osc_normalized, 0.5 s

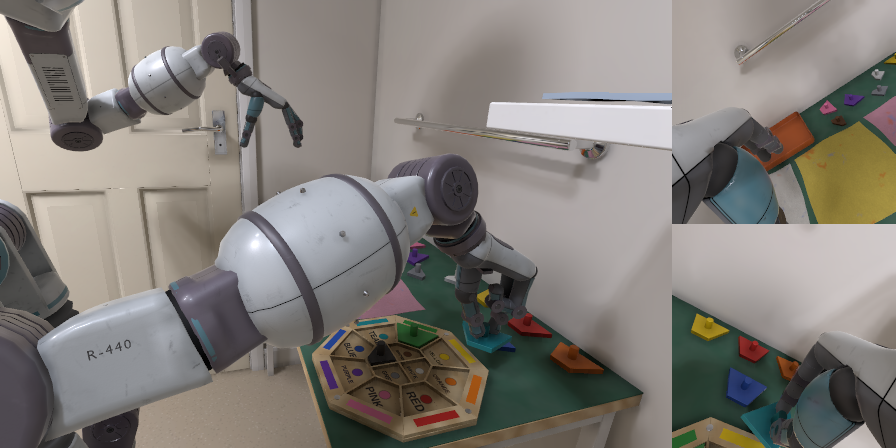R 669 -231 815, 7 3 -100, 99 -11 6, 0, tips 21 42 153, 24 70 155, 8 55 79. L 435 416 1015, 0 0 -100, -100 0 0, 119, tips 21 14 152, 30 -130 154, 6 -130 154. Base. Camera 301 -633 1128, 28 91 -31, 96 -29 3

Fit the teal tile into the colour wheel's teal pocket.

[-0.286, 0.228, 0.007, 0.044, -0.024, 0.472, 1.00, 0.000, 0.000, 0.000, 0.000, 0.000, 0.000, 0.000, 0.000, 0.000, 0.000, 0.000, 0.000, 0.000, 0.000, 0.000, -1.00, 0.000, 0.000, 0.000, 0.000, 0.000, 0.000, 0.000, 0.000, 0.000, 0.000, 0.000, 0.000]
